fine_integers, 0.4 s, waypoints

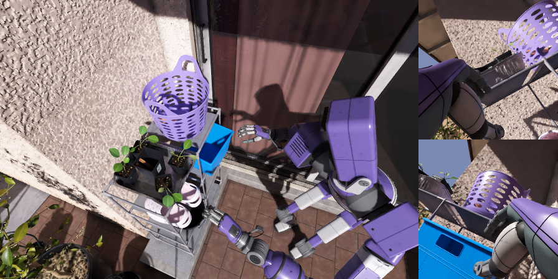R 262 -449 900, 87 -30 -39, 36 -16 92, 49, tips 15 15 124, 21 79 126, 4 79 126, -13 80 121. L 578 -142 938, 46 -78 -41, -23 34 -91, 58, tips 15 -10 124, 21 -83 126, 4 -84 125, -12 -84 122. Camera 654 128 1826, -20 -56 -80, -92 40 -5
26222,-44893,89977,17105,11655,8103,4936,1477,1465,12438,2120,7876,12563,404,7926,12552,-1285,7986,12101,57754,-14180,93805,-6666,23364,-15193,5820,1527,-1015,12423,2098,-8317,12562,410,-8353,12536,-1241,-8381,12161

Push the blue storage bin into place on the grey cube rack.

26271,-44944,80578,17020,11627,8094,4969,1483,1444,12438,2117,7892,12564,407,7934,12551,-1283,8000,12103,57746,-14176,84543,-6593,23309,-15185,5853,1533,-985,12430,2094,-8308,12563,407,-8281,12532,-1244,-8356,12160
